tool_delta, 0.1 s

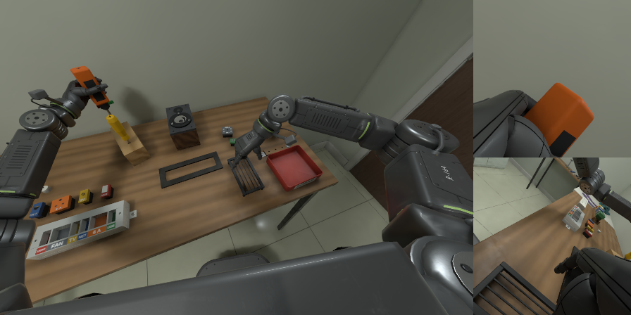R 32 425 299, 1 100 -1, -93 1 -37, 60, tips 13 -10 103, 13 88 104, 5 37 63, -8 33 56, -18 33 50. L -449 269 513, 76 -1 66, 65 11 -75, 25, tips 19 -3 104, 17 -44 99, 4 -38 93, -9 -37 92, -24 -44 91. Base. Camera 522, 0 80 60, 100 0 0

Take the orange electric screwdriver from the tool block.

R500500500500500500501t500500500i500501500m500500500r500500500l500500501 L509499499500499499485t494493501i500515492m502510490r502511490l507510494 B500500500
